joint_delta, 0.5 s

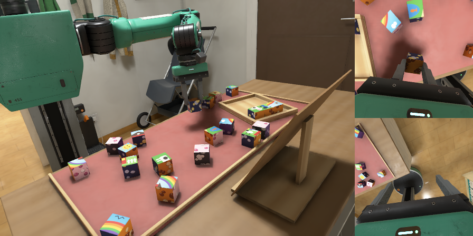R joints 115 45 -90 107 -67 102 -115, 515 -199 330, 0 0 -100, 0 -100 0, 110. L joints 81 94 -84 129 85 -80 20, 405 450 103, 12 -3 -99, -26 -97 0, 39. Torso joints 589. Base. Camera 1077 72 385, -83 38 -41, 46 88 -11

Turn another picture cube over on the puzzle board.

R499499500497499500498500 L524676340584290961498496 B500500500
